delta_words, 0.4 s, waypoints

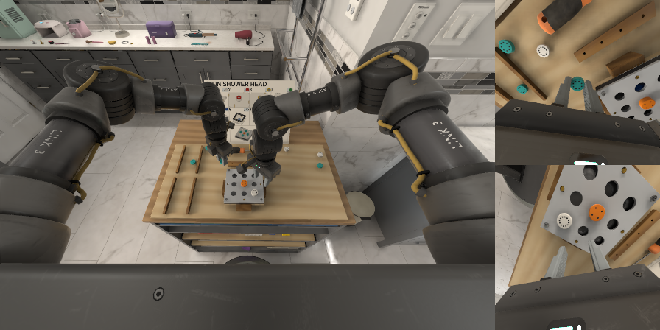R 54 541 322, 0 100 0, -70 0 71, 41. L -108 566 431, 0 100 0, 70 0 -72, 25. Base. Head 0 54. Camera 653, 0 81 58, 100 0 0

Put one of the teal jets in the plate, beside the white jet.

R right 68 down 14 away 109 tipaway 0 L right 56 up 32 near 88 tipaway 0 close 6 B500500500
